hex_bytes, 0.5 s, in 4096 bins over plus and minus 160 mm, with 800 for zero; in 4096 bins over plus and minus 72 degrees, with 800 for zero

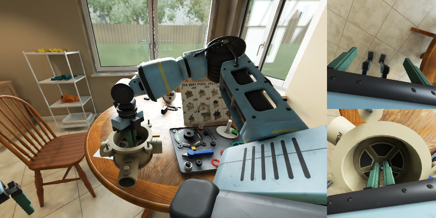R -127 342 392, 0 100 0, 56 0 83, 10. L -350 342 107, 0 100 0, 56 0 83, 110. Base. Head -56 27. Camera 1269, 0 45 89, 100 0 0

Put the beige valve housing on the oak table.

6FAA3C95A7FF80092EFFF800800800800800800000800800800800800
